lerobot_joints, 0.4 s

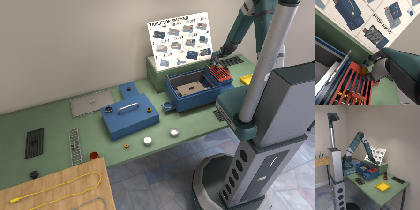R joints 4 27 131 -16 0, 531 -20 156, 1 0 -100, 100 -8 1, 3, tips 4 32 125, 27 57 126, 7 45 69. Torso joints 650. Base. Camera -532 672 960, 70 -18 -69, -28 -96 -3
{"j1.pos": 4.3, "j2.pos": 27.1, "j3.pos": 130.9, "j4.pos": -15.7, "j5.pos": 0.2, "grip.pos": 4, "thumb_x.pos": 3.9, "thumb_y.pos": 32.4, "thumb_z.pos": 125.1, "index_x.pos": 26.9, "index_y.pos": 56.9, "index_z.pos": 125.6, "middle_x.pos": 6.7, "middle_y.pos": 44.7, "middle_z.pos": 68.7, "t1.pos": 649.6, "forward.pos": 0.0, "left.pos": 0.0, "turn_left.pos": 0.0}

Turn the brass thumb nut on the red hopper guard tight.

{"j1.pos": 4.3, "j2.pos": 27.1, "j3.pos": 130.9, "j4.pos": -15.6, "j5.pos": 0.2, "grip.pos": 0, "thumb_x.pos": 19.6, "thumb_y.pos": 46.6, "thumb_z.pos": 119.4, "index_x.pos": 19.1, "index_y.pos": 44.5, "index_z.pos": 119.7, "middle_x.pos": 6.7, "middle_y.pos": 44.6, "middle_z.pos": 68.4, "t1.pos": 649.5, "forward.pos": 0.0, "left.pos": 0.0, "turn_left.pos": 0.0}
